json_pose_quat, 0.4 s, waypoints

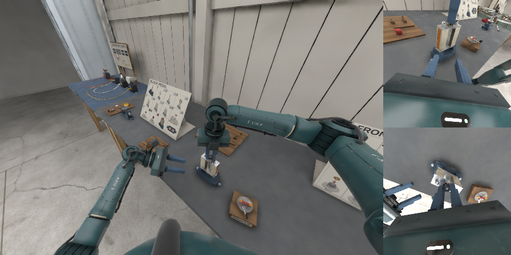R 442 -137 147, 0 0 -100, -19 -98 0, 16. L 452 -20 91, -12 -93 -34, -99 14 -2, 40. Base. Camera 115 -13 549, 79 -11 -60, -14 -99 0
{"right": {"position": [0.442, -0.137, 0.147], "rotation": [0.000, -0.996, 0.095, 0.000], "gripper": 0.016}, "left": {"position": [0.452, -0.020, 0.091], "rotation": [0.428, 0.532, -0.620, 0.386], "gripper": 0.040}, "base": [0.000, 0.000, 0.000]}

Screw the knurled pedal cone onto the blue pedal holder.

{"right": {"position": [0.443, -0.137, 0.146], "rotation": [0.000, -0.952, 0.307, 0.000], "gripper": 0.000}}
